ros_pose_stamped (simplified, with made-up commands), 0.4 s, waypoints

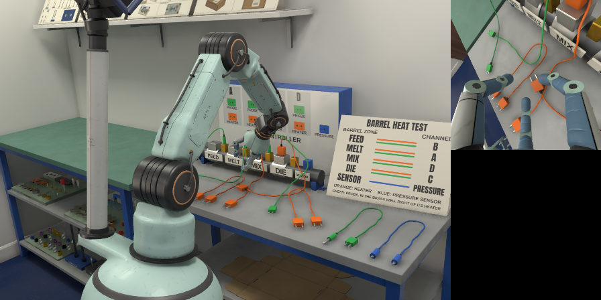R 503 208 918, 9 65 -76, 26 -75 -61, 49, tips 0 -33 147, 28 16 147, -28 17 147. Base. Camera -674 -780 1443, 70 64 -30, 66 -75 -7
pose: {position: {x: 0.5035, y: 0.2081, z: 0.9185}, orientation: {x: -0.931, y: -0.110, z: -0.087, w: 0.336}}
gripper: {position: 0.0494}
thumb: {thumb_x: 0.0000, thumb_y: -0.0326, thumb_z: 0.1467}
index: {index_x: 0.0281, index_y: 0.0165, index_z: 0.1467}
middle: {middle_x: -0.0285, middle_y: 0.0165, middle_z: 0.1468}
base: {forward: 0.0000, left: 0.0000, turn_left: 0.000}

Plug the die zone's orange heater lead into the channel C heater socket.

pose: {position: {x: 0.4944, y: 0.1987, z: 0.8585}, orientation: {x: -0.884, y: 0.093, z: -0.052, w: 0.454}}
index: {index_x: 0.0280, index_y: 0.0165, index_z: 0.1468}
middle: {middle_x: -0.0285, middle_y: 0.0166, middle_z: 0.1468}
